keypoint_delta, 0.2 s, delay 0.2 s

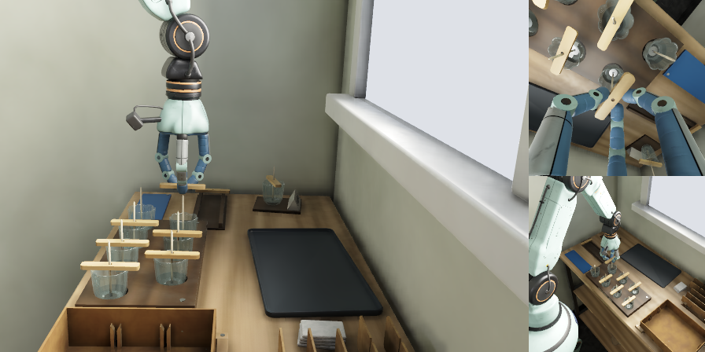R -134 270 940, -1 100 0, -9 0 100, 17, tips 0 -20 148, 13 9 147, -11 7 148. Base. Camera 390, 1 26 97, 100 -4 0

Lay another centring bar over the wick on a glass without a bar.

R500508498499500514501500485t500504499i499498500m501497499
